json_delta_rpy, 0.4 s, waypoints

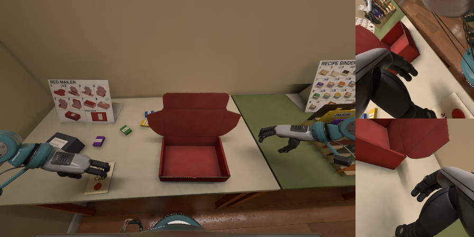R 399 -381 118, 4 5 -100, 64 77 7, 59, tips 15 10 124, 21 84 125, 4 84 125. L 279 291 128, 4 0 -100, -11 99 -1, 70, tips 15 -4 124, 21 -89 126, 4 -89 125. Base. Head 0 48. Camera 139 0 566, 67 0 -74, 0 -100 0

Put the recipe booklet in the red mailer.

{"right": {"position": {"x": -0.6, "y": -0.4, "z": 0.1}, "thumb": {"thumb_x": 0.1, "thumb_y": -0.3, "thumb_z": 0.0}, "index": {"index_x": 0.0, "index_y": -0.2, "index_z": 0.0}, "middle": {"middle_x": 0.0, "middle_y": 0.2, "middle_z": 0.0}}, "left": {"position": {"x": -0.2, "y": -0.7, "z": 0.1}, "rotation": {"roll": -0.1, "pitch": 0.0, "yaw": 0.0}, "thumb": {"thumb_x": 0.3, "thumb_y": -0.1, "thumb_z": -0.1}, "index": {"index_x": -0.3, "index_y": 0.0, "index_z": 0.0}, "middle": {"middle_x": 0.7, "middle_y": 0.6, "middle_z": -0.1}}, "base": {"forward": 31.8, "left": 40.6, "turn_left": -0.1}, "head": {"pan": -0.1, "tilt": 0.1}}
